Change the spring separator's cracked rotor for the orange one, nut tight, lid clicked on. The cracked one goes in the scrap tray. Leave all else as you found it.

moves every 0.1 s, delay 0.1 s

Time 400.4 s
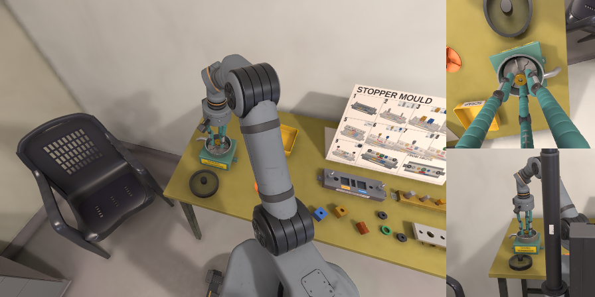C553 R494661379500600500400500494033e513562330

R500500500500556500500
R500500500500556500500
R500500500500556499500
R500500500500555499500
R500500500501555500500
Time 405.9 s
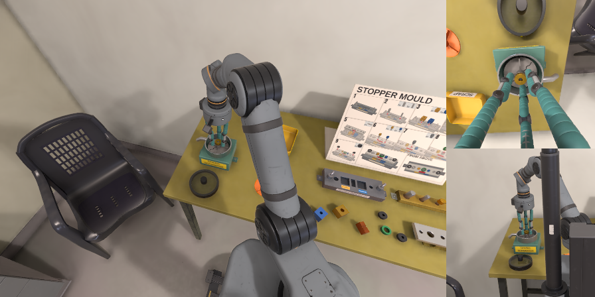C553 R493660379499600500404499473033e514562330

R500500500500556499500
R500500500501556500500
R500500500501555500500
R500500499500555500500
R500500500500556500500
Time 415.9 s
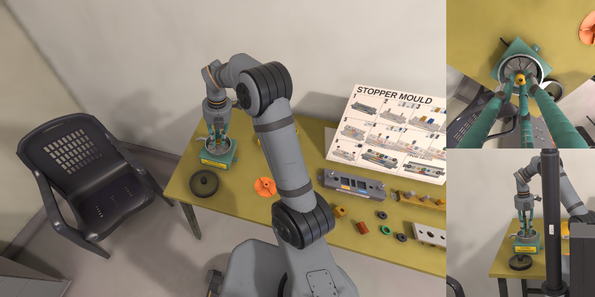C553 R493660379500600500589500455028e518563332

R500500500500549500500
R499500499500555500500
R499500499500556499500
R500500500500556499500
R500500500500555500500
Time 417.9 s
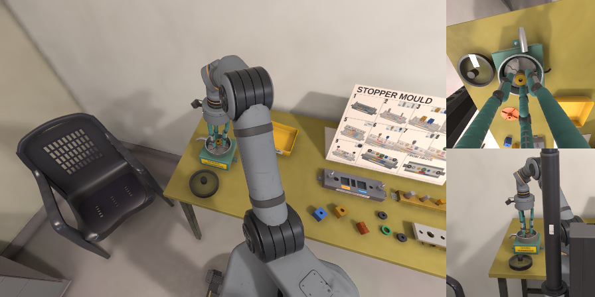C553 R493660379500600500483500599033e510563328

R500500500500555500500
R500500500500556500500
R500500500500551499467
R500500500500523499500
R500500500500492500500
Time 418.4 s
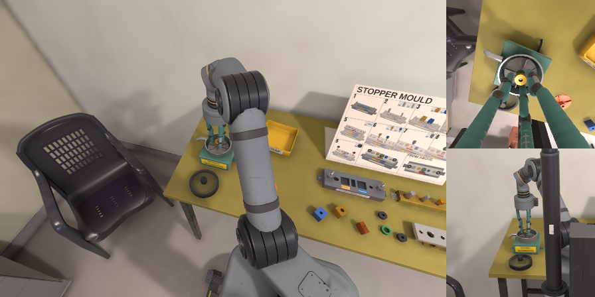C553 R493660379500600500571500570032e508564327

R501500500500467500500
R500500501500451500500
R500500501500445500500
R500500500500444500500
R500500500500444500500
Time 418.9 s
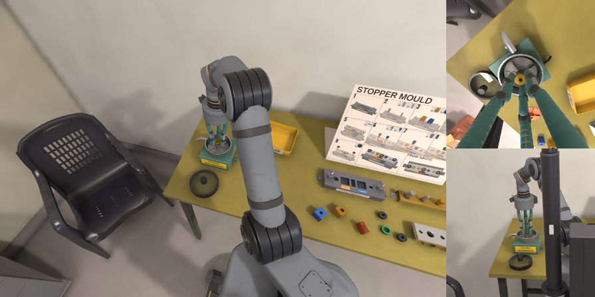C553 R493660379500600500504500600026e509563328

R500500501500444500500
R500500501500445500500
R500500501500445500500
R500499501500444500500e501500501
R500499501500444500500
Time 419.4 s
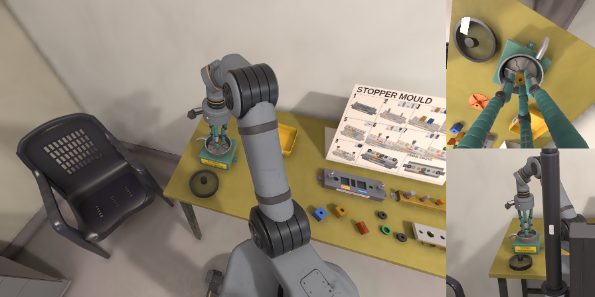C553 R493660379500600500416500554026e512562329

R500499501500444500500
R500499501500444500500
R500499501500445500500
R500499501500445500500
R500499501500444500500
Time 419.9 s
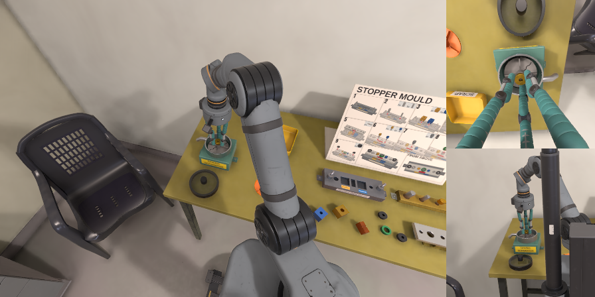C553 R494660379500600500411500454026e514561330

R500499501500444500500
R500499501500445500500
R500499501500445500500
R500499501500444500500
R500499501500444500500
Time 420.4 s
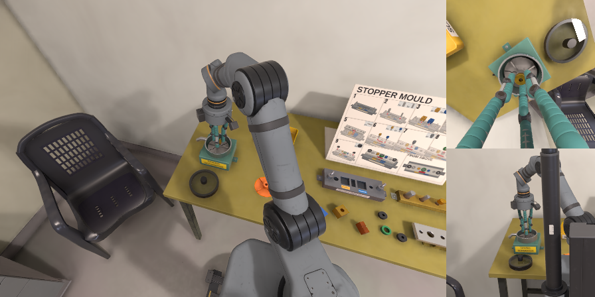C553 R494660379499600500495500400026e516561331

R500499501500444500500
R500499501500444500500
R500498501500445500500
R500498501500449500500
R500498501500467500500
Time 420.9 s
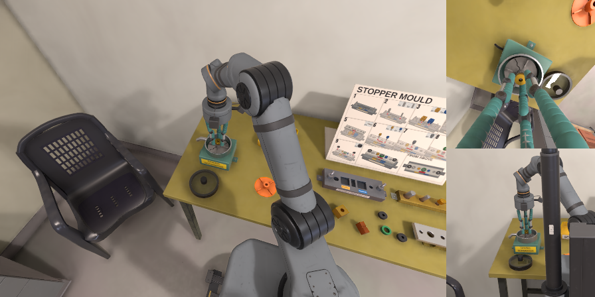C553 R494660379500600500584500445026e519562332

hold
hold
hold
R500500500500500500500
hold
hold
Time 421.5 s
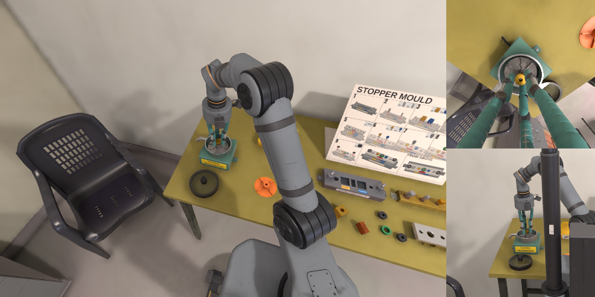C553 R493660379500600500593500464026e519563332

hold
R500499500500509500510
R500499501500519500507
R500499501500534500500
R500500500500548500500
R500500499500554500500
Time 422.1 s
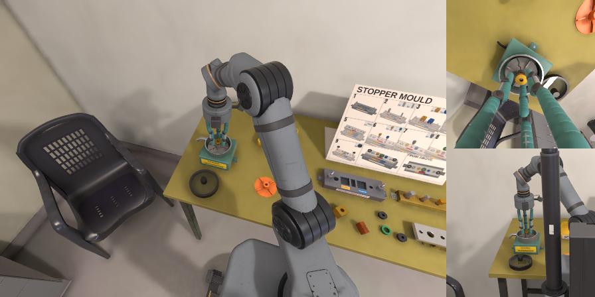C553 R494659380500600500579500438033e519562332

R500500499500556500500
R500500500500556500500
R500500500500556499500
R500500500500555499500
R499501500500555500500
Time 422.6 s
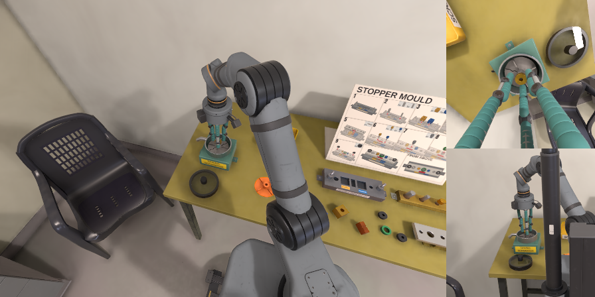C553 R494659379500600500487500401033e517562331

R500501500500556500500
R500500500501556500500
R500500500501556500500
R500500500500556500500
R500500500500555500500
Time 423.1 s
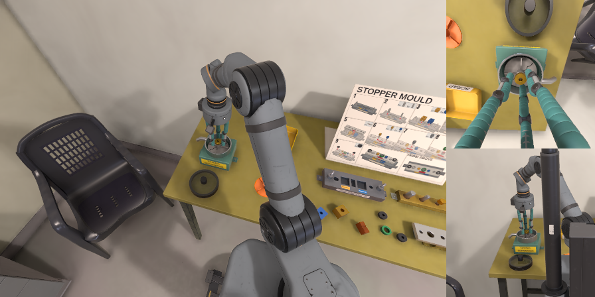C553 R493660379500600500408500462033e515561330

R500500500500555500500
R500500500500556500500
R500500500500551500467
R500500500500524500500
R500500500500494500500
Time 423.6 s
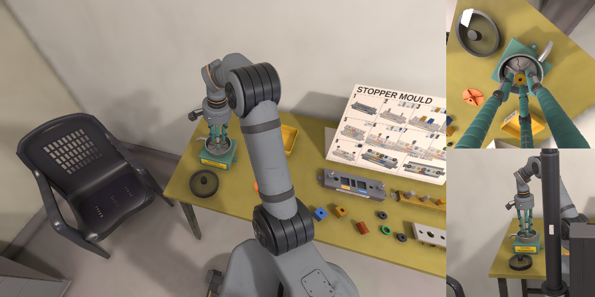C553 R494660379500600500419500559031e513562330

R500500500501468500500
R500500500501452500500
R500499500500445500500
R500499500500444500500
R500500500500444500500
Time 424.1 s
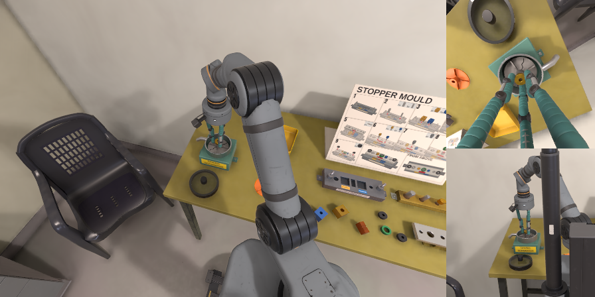C553 R493659379500600500400500504026e514561330

R500500500499445500500e501501501
R500500500499445500500
R500500500500444500500
R500499501500444500500
R500499500500444500500
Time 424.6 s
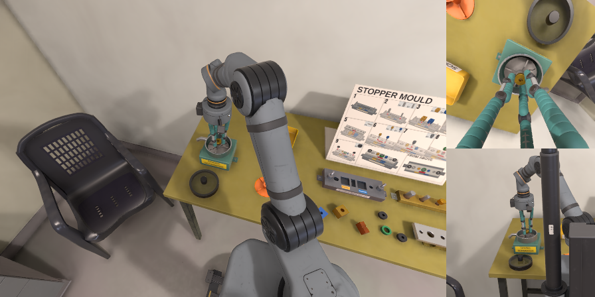C553 R494660379500600500446500416026e516561331

R500500500500444500500
R500500500500445500500
R500499500500445500500
R500499500500444500500
R500499500500444500500
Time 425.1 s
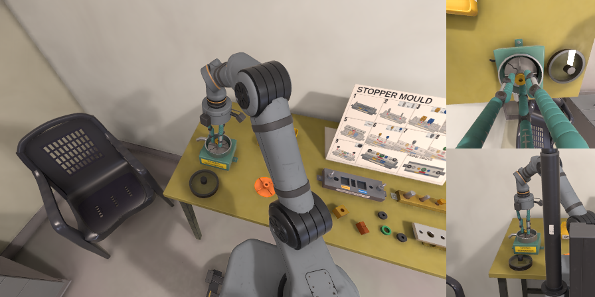C553 R493659379500600500546500411026e518562331

R500500500500448500500
R500500500500468500500
R500500501500489500500
R500500500500498500500
hold
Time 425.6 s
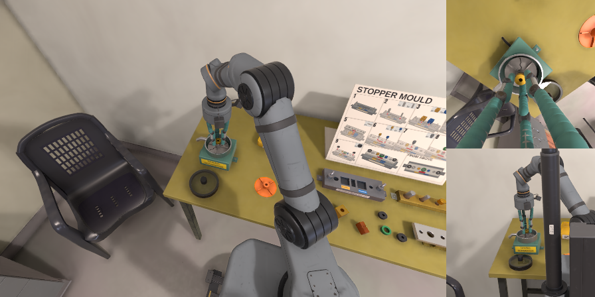C553 R493659379500600500593500462026e519563332

R500499500
R500494500500502500500
R502489500500504500500
R513487498500507500500
R526487494500510500500
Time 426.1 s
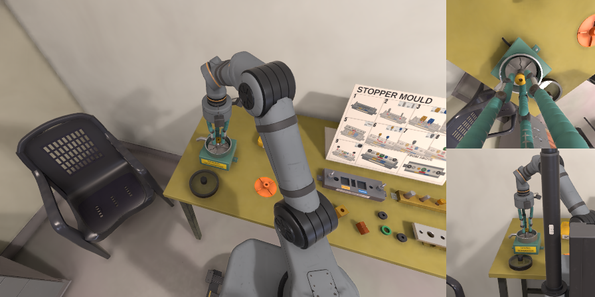C553 R494657379500600500592500460026e520562331

R539491491500513500500
R547497490499516500500
R549506490499516500500
R547514490499516500500
R540524491500516500500
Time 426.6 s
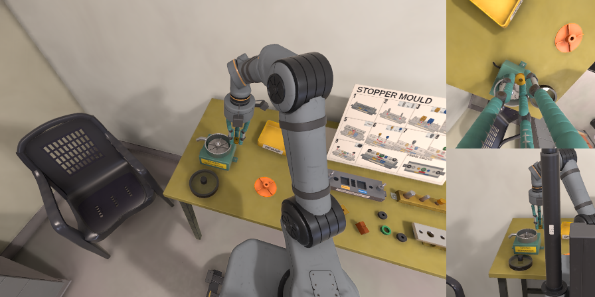C553 R514654375499600500579501439026e534554326

R533534493500516499500
R522542495500516499500
R512544497500515500500
R505539498500513500500
R501530499500510500500
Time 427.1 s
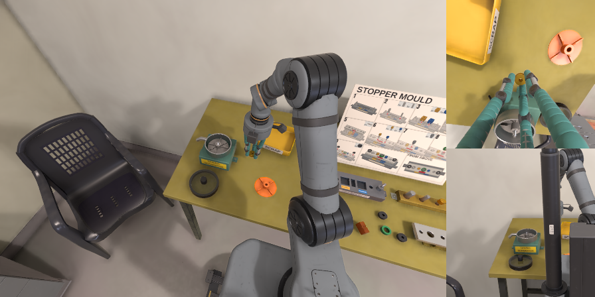C553 R530673372500600500557500418026e540558331

R500519500
R500511500501502500500
R500505500
R500501500500500500500
R499501500
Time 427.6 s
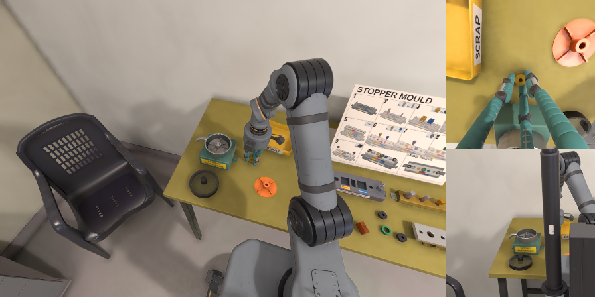C553 R530683372500600500549501413026e539563337

hold
R500500500
hold
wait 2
R500500500500500500511
hold
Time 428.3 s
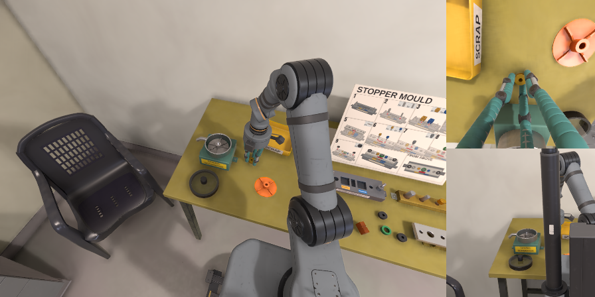C553 R530683372500600500549500413026e539563337

hold
hold
hold
hold
R500493500
R500483500
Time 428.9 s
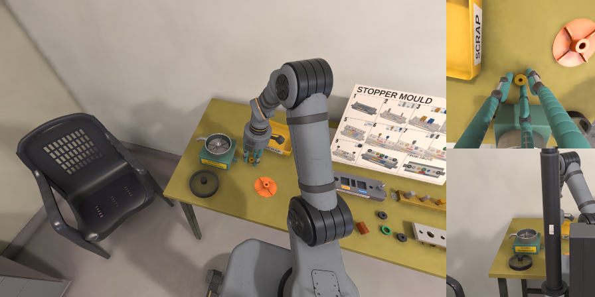C553 R530683372500600500549500413037e539563337

R499471500
R497462500
R491457502
R483457504
R472464506
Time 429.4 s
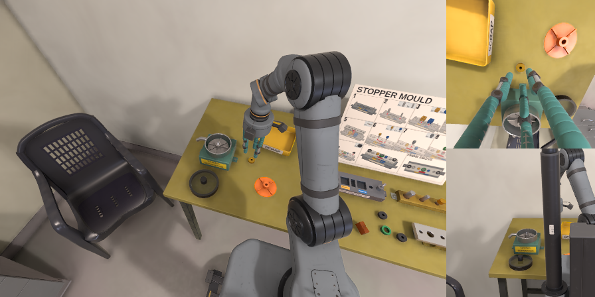C553 R528664372499600501549501413037e540555328

R462473508499500499497
R456484510
R452492510500500500500
R451500510
R454506509
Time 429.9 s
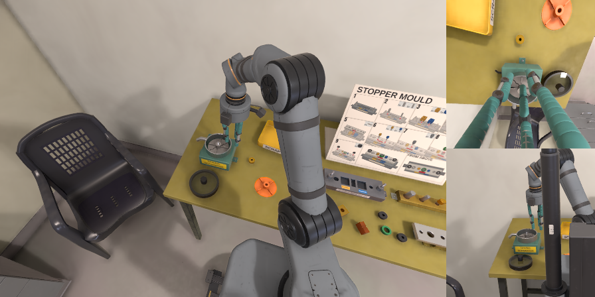C553 R506653376500600500549500413034e529556327

R467515507
R482523504
R493522502
R498516501
R500508500
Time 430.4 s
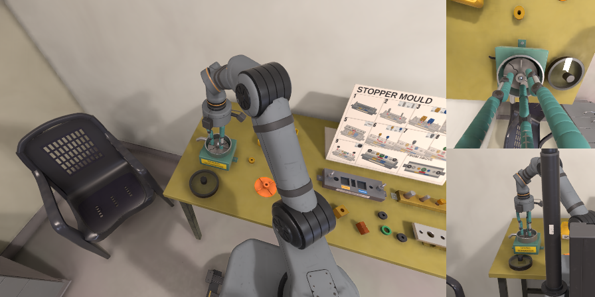C553 R493662379500600500549500413034e518563332

hold
hold
R500500500500500500466
R500500500
hold
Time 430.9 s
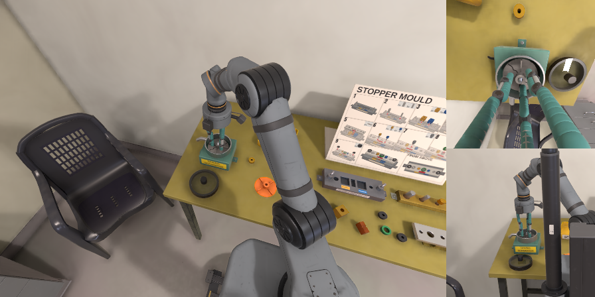C553 R493664379500600500549500413033e518564333

hold
hold
hold
hold
hold
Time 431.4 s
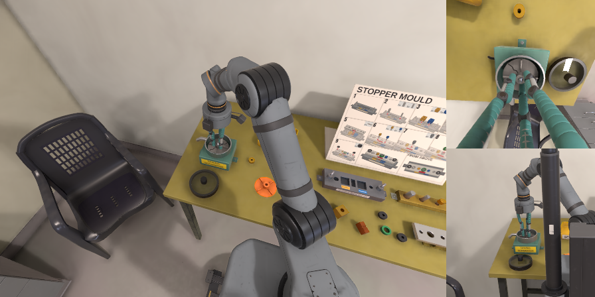C553 R494664379500600500549500413022e518564333

hold
hold
R500493500
R501485501
R504474501
R511469503
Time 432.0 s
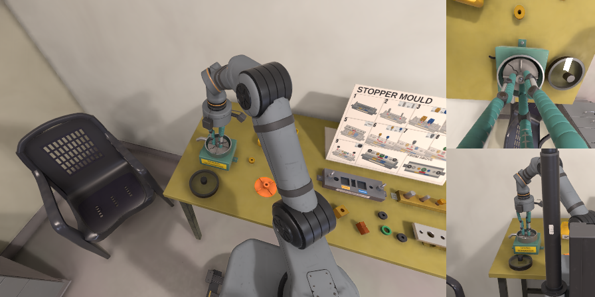C553 R494661379500600500549500413022e519563332

R528475510
R545487515
R552495518
R552498517
R551499516
